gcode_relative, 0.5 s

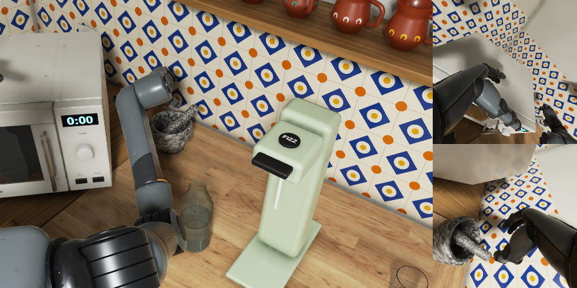R 772 -384 1111, 38 -57 -73, 91 36 20, 54, tips 17 11 123, 27 82 124, 6 82 125, -16 82 121. L 616 22 1305, 32 -86 -40, -86 -44 26, 96, tips 17 13 122, 29 -106 124, 6 -107 125, -18 -107 121. Camera -291 -247 1831, 74 -20 -64, -20 -98 6

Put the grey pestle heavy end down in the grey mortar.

T1 G91 G1 X0.0 Y0.3 Z2.0 A0.0 B0.0 C0.0 S54.8
